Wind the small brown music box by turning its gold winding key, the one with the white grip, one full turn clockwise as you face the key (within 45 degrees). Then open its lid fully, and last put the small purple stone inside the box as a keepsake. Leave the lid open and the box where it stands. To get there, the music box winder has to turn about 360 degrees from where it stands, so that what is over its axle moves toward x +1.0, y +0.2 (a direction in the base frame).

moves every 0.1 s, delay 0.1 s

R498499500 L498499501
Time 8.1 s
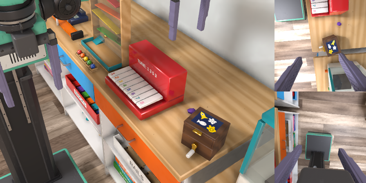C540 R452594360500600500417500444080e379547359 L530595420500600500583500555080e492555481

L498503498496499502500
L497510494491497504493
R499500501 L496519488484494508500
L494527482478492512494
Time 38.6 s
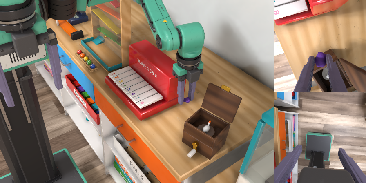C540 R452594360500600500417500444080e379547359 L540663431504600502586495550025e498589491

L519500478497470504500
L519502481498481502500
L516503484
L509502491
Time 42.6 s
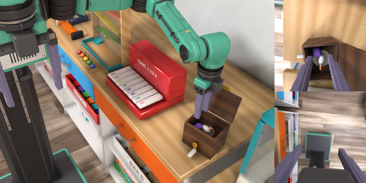C540 R452594360500600500417500445080e379547359 L548657419500600499568500573041e503592480

L480466480e503494494
L473473473501500500503e505496488
L475480475e505498488
L482487482
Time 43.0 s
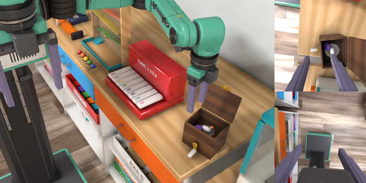C540 R452594360500600500417500445080e379547359 L539647411501600500568499573045e504590477

L490493491
hold
hold
hold
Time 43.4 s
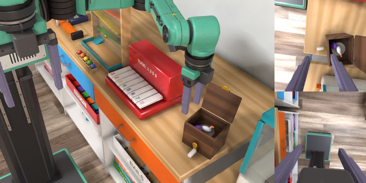C540 R452594360500600500417500444080e379547359 L537646408500600500568499573045e505590476

hold
hold
hold
hold
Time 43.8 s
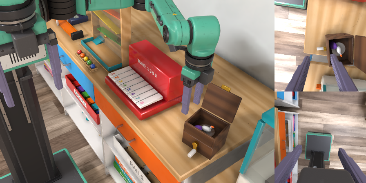C540 R452594360500600500417500444080e379547359 L537646408500600500568500573045e505590476

hold
hold
hold
hold
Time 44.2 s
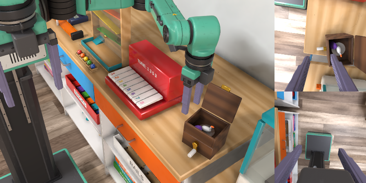C540 R452594360500600500417500444080e379547359 L537646408500600500568500573045e505590476

hold
hold
hold
hold
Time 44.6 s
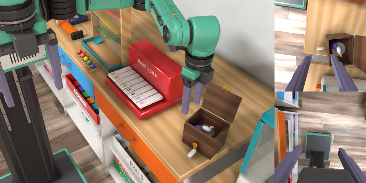C540 R452594360500600500417500444080e379547359 L537646408500600500568500573045e505590476

done
